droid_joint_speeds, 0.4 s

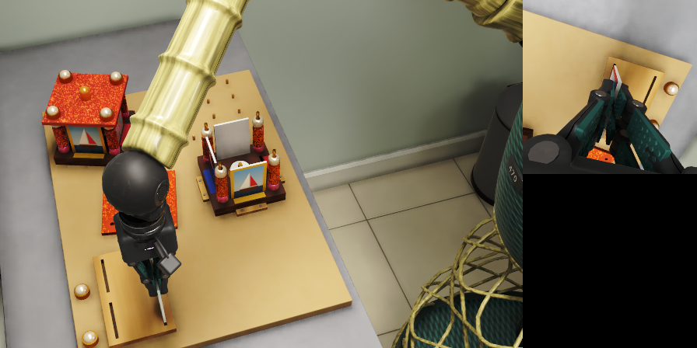R joints 119 9 51 86 -55 -63 -43, 790 83 127, 0 0 -100, 98 19 0, 3. Torso joints 596. Camera 691 693 1077, -7 -64 -76, -99 11 0

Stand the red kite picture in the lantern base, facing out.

[0.27, 0.23, 0.06, 0.24, 0.08, -0.15, -0.02, 1.00, 0.000]
